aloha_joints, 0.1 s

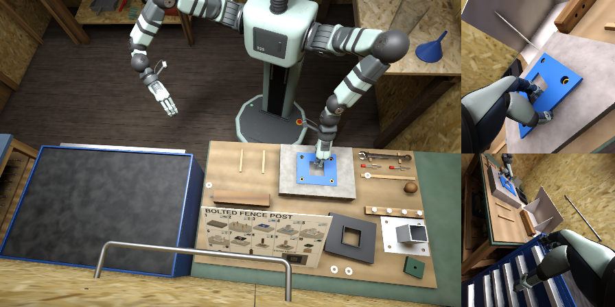R joints 141 24 -29 94 -65 -27 -57, 507 -284 214, 14 23 -96, 49 83 27, 81, tips 13 -10 103, 18 89 104, 3 90 105, -11 90 102. L joints 148 39 -2 130 25 25 -10, 427 348 85, -5 -2 -100, -93 -36 5, 32, tips 12 -17 104, 20 -61 106, 6 -62 105, -8 -36 47. Torso joints 709. Base. Camera 911 286 1136, -31 -24 -92, -43 90 -9
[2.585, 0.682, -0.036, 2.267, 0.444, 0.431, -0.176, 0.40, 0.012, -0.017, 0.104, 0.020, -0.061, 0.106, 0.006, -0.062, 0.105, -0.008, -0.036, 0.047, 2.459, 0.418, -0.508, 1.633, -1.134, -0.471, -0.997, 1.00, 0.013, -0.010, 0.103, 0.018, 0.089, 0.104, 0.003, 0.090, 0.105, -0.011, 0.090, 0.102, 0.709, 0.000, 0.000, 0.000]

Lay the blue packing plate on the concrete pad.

[2.580, 0.686, -0.037, 2.271, 0.439, 0.448, -0.178, 0.22, 0.013, -0.032, 0.101, 0.019, -0.054, 0.104, 0.005, -0.053, 0.103, -0.008, -0.036, 0.047, 2.460, 0.418, -0.509, 1.635, -1.135, -0.470, -0.998, 1.00, 0.013, -0.010, 0.103, 0.018, 0.089, 0.104, 0.003, 0.090, 0.105, -0.011, 0.090, 0.102, 0.709, 0.000, 0.000, 0.000]
